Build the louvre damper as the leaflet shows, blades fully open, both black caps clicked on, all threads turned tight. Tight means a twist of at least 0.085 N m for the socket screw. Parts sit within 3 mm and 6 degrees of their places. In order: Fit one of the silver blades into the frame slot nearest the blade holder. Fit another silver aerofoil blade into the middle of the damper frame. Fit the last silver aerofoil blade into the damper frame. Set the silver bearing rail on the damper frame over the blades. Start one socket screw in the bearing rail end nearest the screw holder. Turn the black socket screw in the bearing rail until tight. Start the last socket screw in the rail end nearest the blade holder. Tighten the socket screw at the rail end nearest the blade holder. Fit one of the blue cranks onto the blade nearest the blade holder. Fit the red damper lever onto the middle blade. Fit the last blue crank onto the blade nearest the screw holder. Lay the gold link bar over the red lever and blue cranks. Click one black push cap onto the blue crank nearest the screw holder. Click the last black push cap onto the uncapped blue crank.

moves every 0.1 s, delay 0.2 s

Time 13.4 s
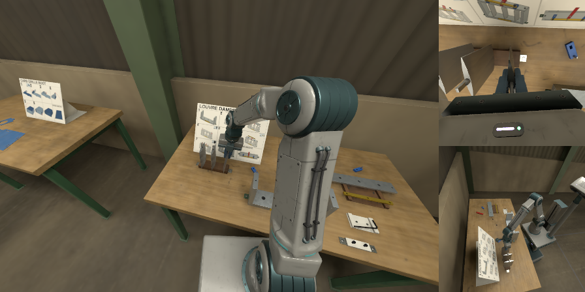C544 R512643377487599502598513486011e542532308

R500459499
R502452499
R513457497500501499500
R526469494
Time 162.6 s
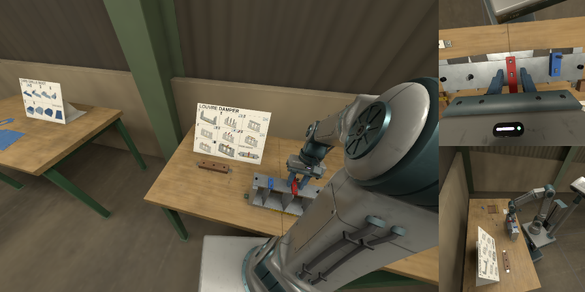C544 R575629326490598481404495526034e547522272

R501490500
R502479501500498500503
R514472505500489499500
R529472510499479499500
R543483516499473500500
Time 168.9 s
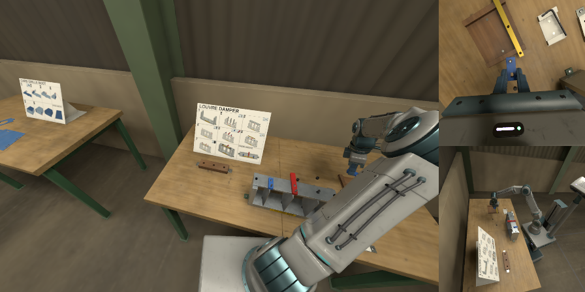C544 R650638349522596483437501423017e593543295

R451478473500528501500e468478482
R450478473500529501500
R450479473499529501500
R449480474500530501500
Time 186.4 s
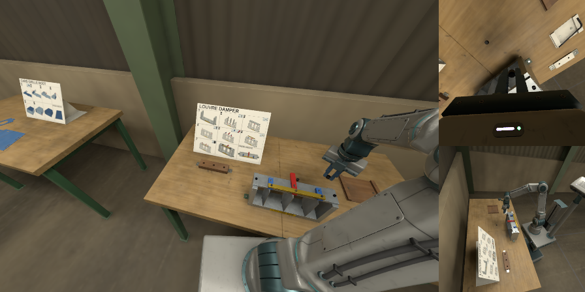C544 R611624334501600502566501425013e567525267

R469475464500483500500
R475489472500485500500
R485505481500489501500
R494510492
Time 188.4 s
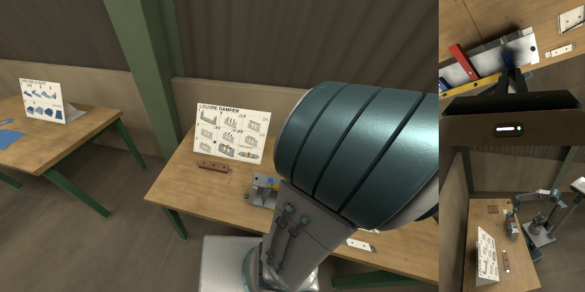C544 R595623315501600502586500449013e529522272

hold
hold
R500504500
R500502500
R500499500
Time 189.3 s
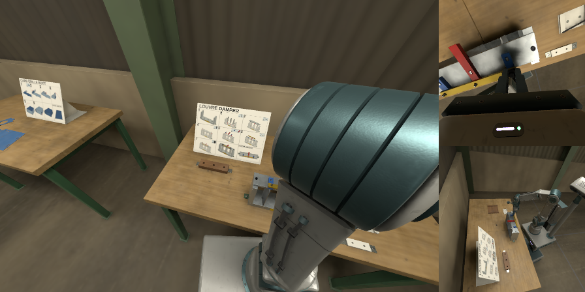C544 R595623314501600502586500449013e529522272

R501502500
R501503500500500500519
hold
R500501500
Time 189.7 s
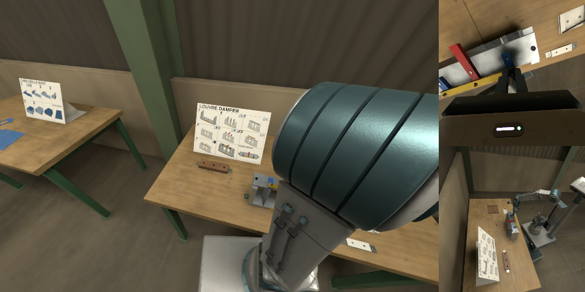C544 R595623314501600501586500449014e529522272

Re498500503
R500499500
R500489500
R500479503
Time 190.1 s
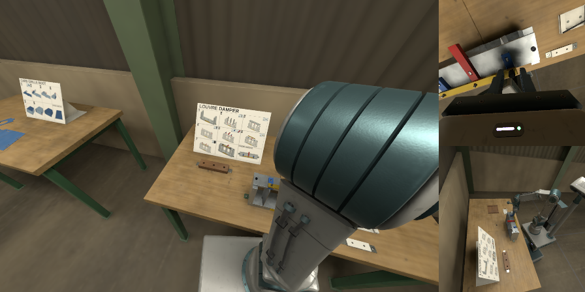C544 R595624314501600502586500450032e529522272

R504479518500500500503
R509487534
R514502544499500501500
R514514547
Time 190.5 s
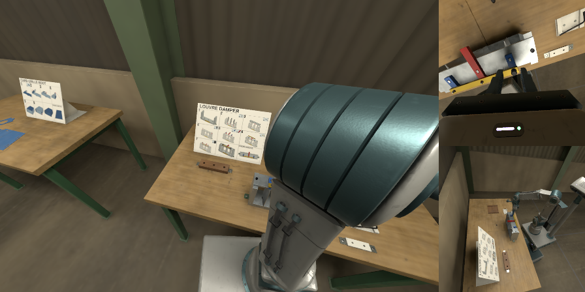C544 R596618317501600502586500449035e528522273

R513522548
R513525548
R511529547
R510534544
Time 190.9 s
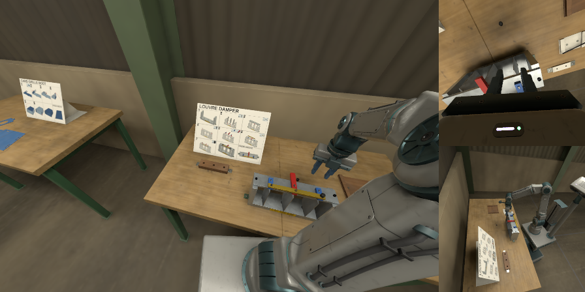C544 R601623338500600501586501449035e559523268

R509540538
R508544531
R506547523
R505548517e527525525
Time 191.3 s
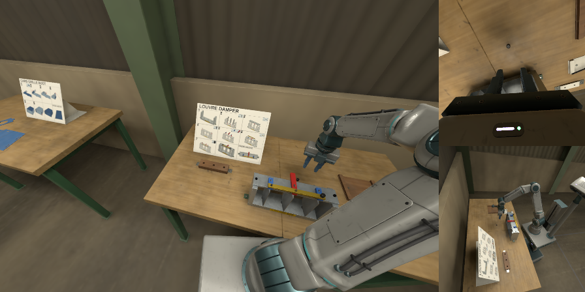C544 R605635353499600500586501449035e584533279

R503542509
R501531503
R500516499
hold
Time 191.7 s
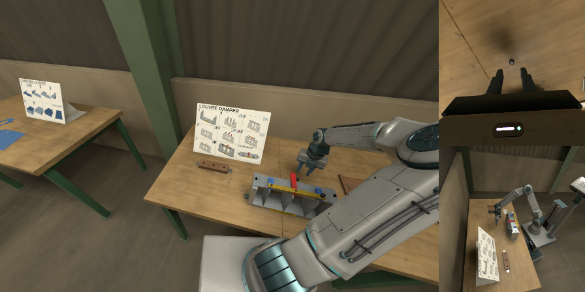C544 R606655360499600500586501449035e595543289

hold
hold
hold
R500507501
R499515501
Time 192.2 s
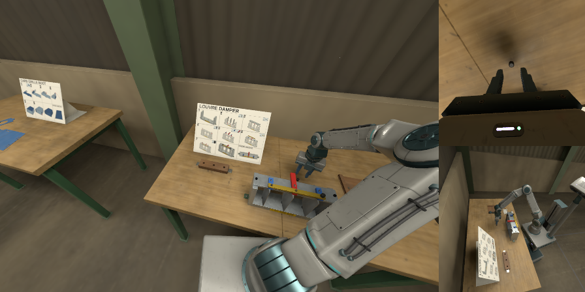C544 R607658360500600500586501449035e597544291

R499523501
R500525500501500500500
R500522500
R501515499
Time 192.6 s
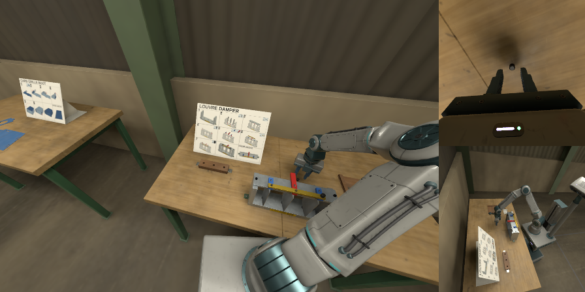C544 R606663361500600500586501449035e598547293

R500507499
hold
hold
R500500500500500500465
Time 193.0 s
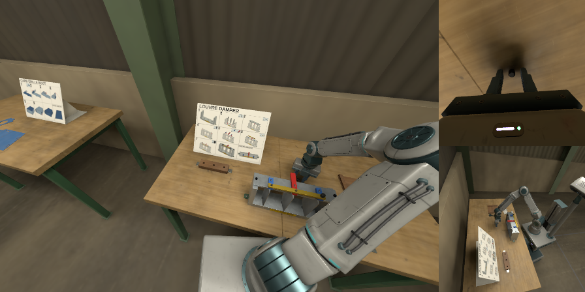C544 R607670360499600501586501449035e600550296

hold
hold
hold
hold
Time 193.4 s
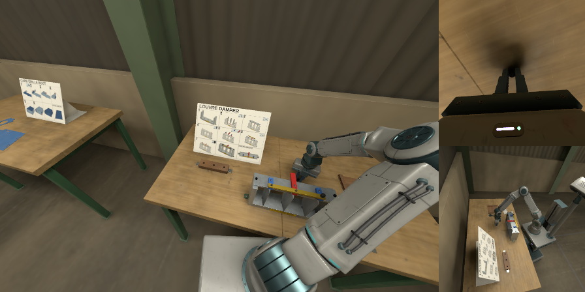C544 R606670360499600501586501449013e600550296

hold
R500488500
R499475501
R494460504e488484486
R487453507e484482486
R478451512
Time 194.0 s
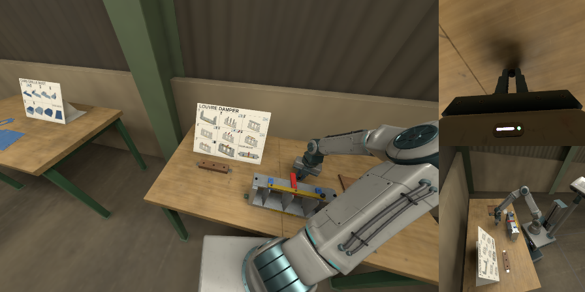C544 R606665361500600502586501449013e598547294

R471454515
R465458513
R463461505
R461463493e470479484
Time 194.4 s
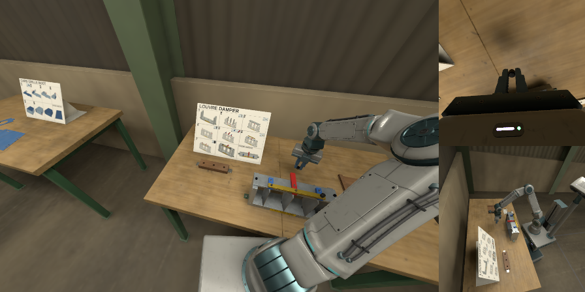C544 R599646365500600502586501449013e590539290

R461467481
R462470471
R464474466
R468478465
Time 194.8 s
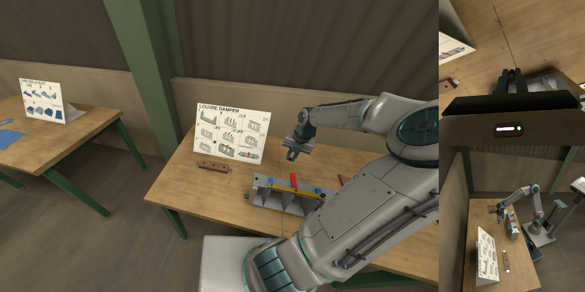C544 R583631363500600502586501449013e577531284

R473482465
R474485465
R473485464e405500483
R471483462e415509477
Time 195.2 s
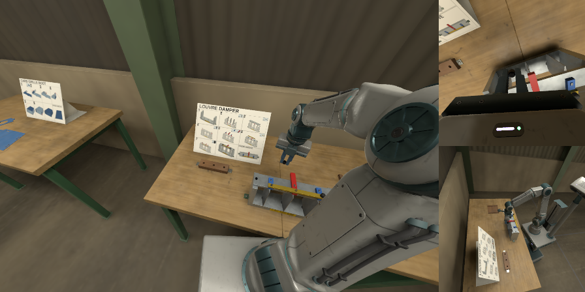C544 R570621350500600502586501449013e551522272

R470482459
R471486460
R477496470
R487503481
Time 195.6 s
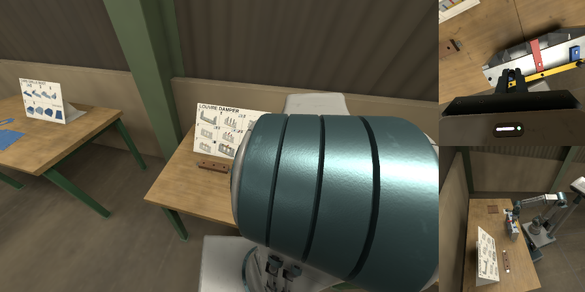C544 R559614334500600502586501450013e514525263

R496504492
R499502497
hold
hold
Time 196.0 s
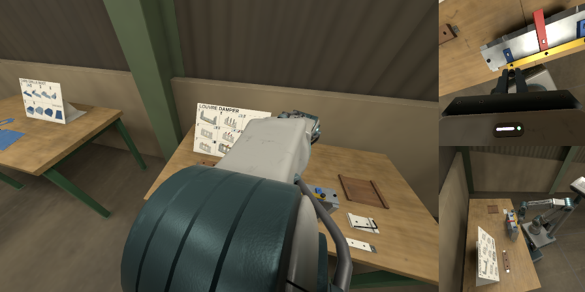C544 R552614326500600502586501450013e503529256

R500512501
R500522502e506497507
R501521501e505497507
R501511501
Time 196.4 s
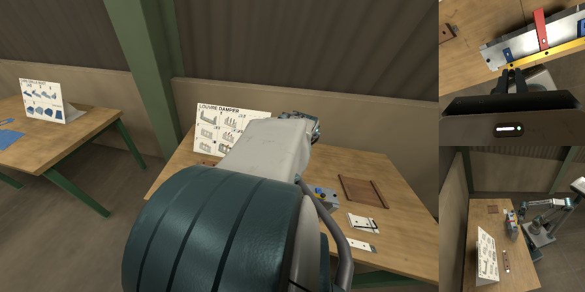C544 R552616326500600501586501450013e504528256

R500506500
R500506500
R500506500
R500506500
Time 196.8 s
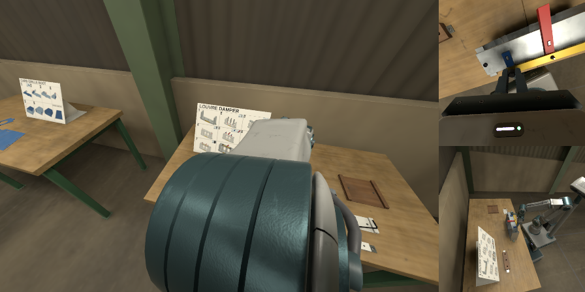C544 R552622326500600501586501450013e506527259

R500507500
R500507500
R500508500
hold
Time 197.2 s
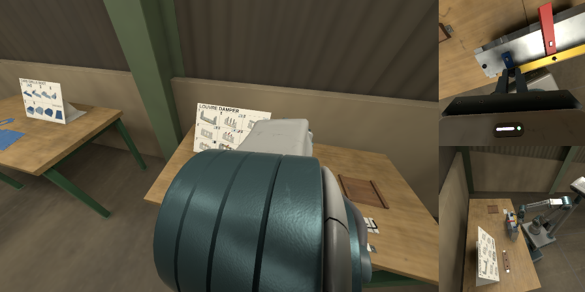C544 R552623326500600501586501450013e507527259

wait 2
R500504500
R500502500
R500499500
R500497500
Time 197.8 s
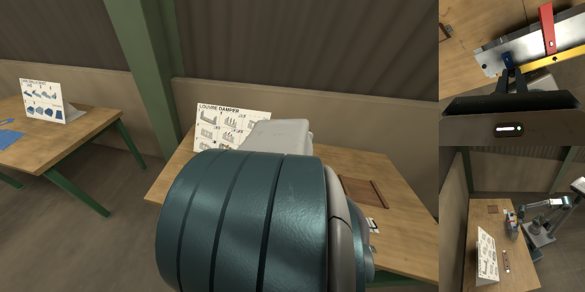C544 R552624326500600501586501450013e508527259

hold
hold
hold
R500501500
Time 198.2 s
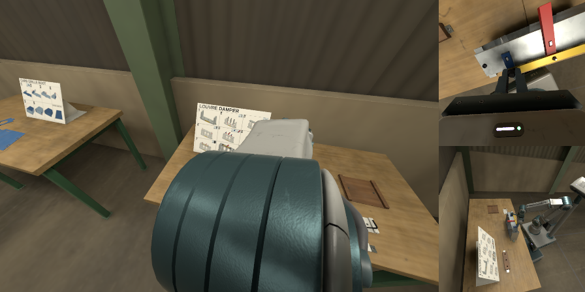C544 R552623326500600501586501450013e507527259

R500503500500500500519
hold
hold
hold
R500499500
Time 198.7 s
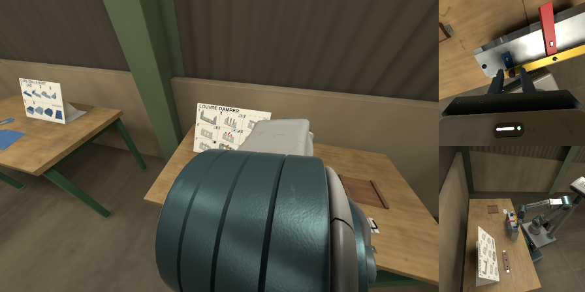C544 R552624326500600501586501450032e508527259

R500490500
R500479500500500500517
R500466500e484507491
R500456500500500500538e483508491
R500451500e486506492
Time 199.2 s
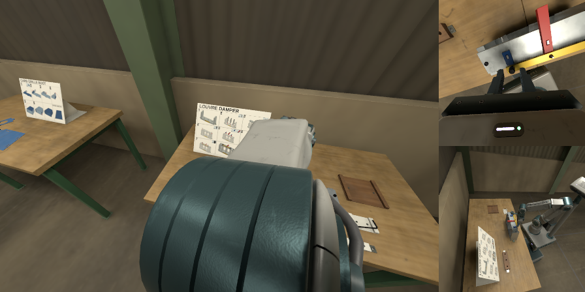C544 R552618326500600501586501449032e506528257

R500453499500500500540e487506496
R500462500500500500540e489505500
R499472500500500500513e494503501
R500485500
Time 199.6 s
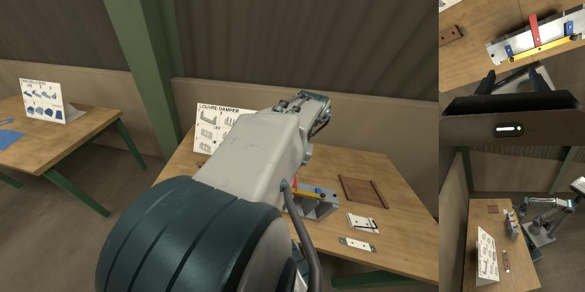C544 R552601326500600502586501450068e499531254

hold
hold
hold
R500500500
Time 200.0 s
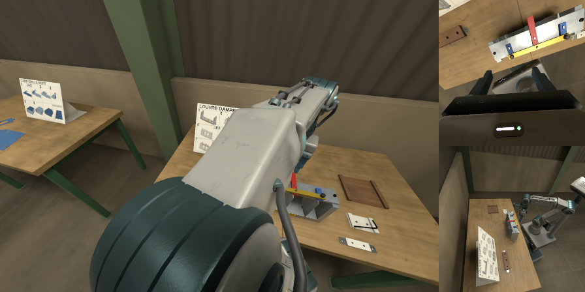C544 R552594326500600502586501450081e498532254

hold
hold
hold
hold
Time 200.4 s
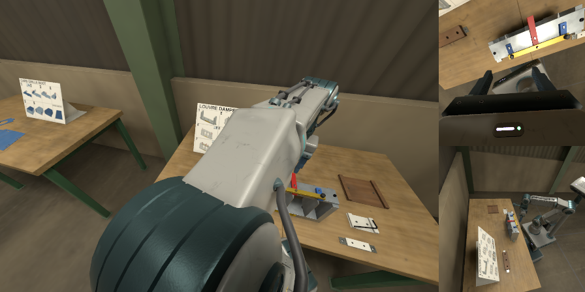C544 R552594326500600502586501450081e498531254

hold
hold
hold
hold
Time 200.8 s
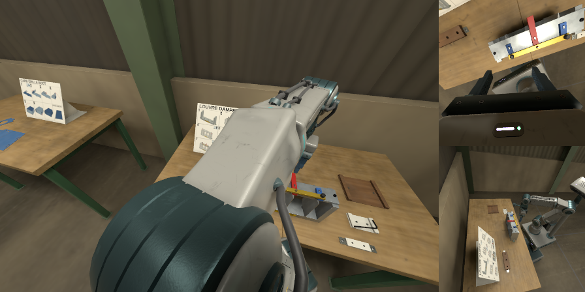C544 R552594326500600502586501450081e498531254

done
